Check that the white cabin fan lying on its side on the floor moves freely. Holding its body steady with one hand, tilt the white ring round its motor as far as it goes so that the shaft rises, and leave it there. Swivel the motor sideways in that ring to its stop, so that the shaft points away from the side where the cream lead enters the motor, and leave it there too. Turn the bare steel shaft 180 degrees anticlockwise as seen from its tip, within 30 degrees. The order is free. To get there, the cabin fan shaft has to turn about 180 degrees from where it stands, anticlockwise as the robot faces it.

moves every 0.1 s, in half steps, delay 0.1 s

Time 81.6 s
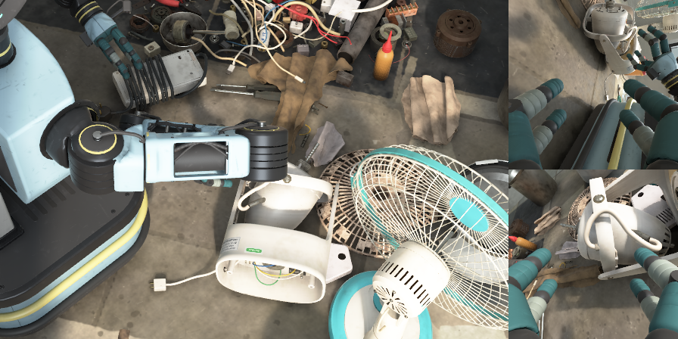C556 R494853496582555514478553418082t519450631i519549631m481549631r481451631e509789456 L437857560564541435506413451059t518538631i519462631m481462631r481538631e334799587

done
